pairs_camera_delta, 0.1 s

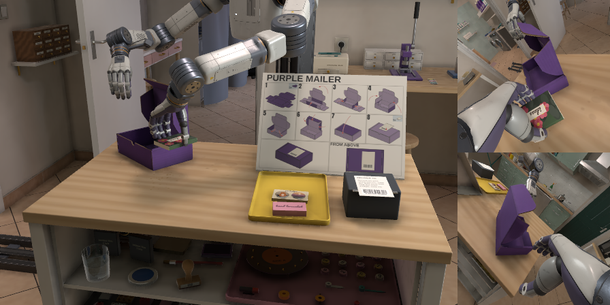R -351 -202 1661, 10 98 19, 10 18 -98, 78, tips 15 0 124, 21 93 125, 4 93 125, -12 94 122, -28 95 107. L -150 -41 1341, 8 91 41, 69 25 -68, 65, tips 15 -6 125, 21 -86 125, 4 -86 125, -12 -86 122, -27 -82 109. Base. Camera 541, -1 -94 -34

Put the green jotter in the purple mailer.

R: position x=+0 y=+0 z=+0 rotation rx=-0.1 ry=+0.0 rz=+0.0 grip=+1 thumb thumb_x=+0 thumb_y=+0 thumb_z=+0 index index_x=-1 index_y=+1 index_z=+0 middle middle_x=+0 middle_y=+0 middle_z=+0 ring ring_x=+0 ring_y=+0 ring_z=+0 little little_x=+0 little_y=+0 little_z=+0 | L: position x=-35 y=-4 z=+22 rotation rx=+0.1 ry=+9.4 rz=+3.4 grip=-15 thumb thumb_x=+0 thumb_y=-17 thumb_z=-1 index index_x=+0 index_y=+9 index_z=-1 middle middle_x=+0 middle_y=+5 middle_z=-1 ring ring_x=+0 ring_y=+2 ring_z=+0 little little_x=+0 little_y=+0 little_z=+0 | base forward=+0 left=+0 turn_left=+0.0
